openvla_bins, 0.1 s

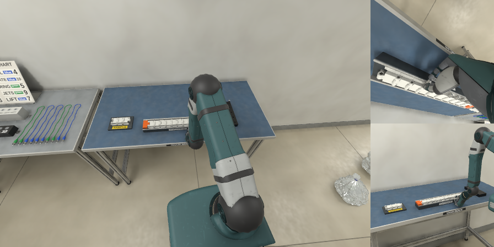R 27 34 1000, -5 -69 72, -27 71 65, 7, tips 15 31 125, 15 62 126, 6 45 72. Base. Camera 1713, 0 -61 -79

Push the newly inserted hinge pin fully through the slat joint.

128 131 126 128 127 127 20 128 128 128 128 128 128 128 128 128 128 128 128
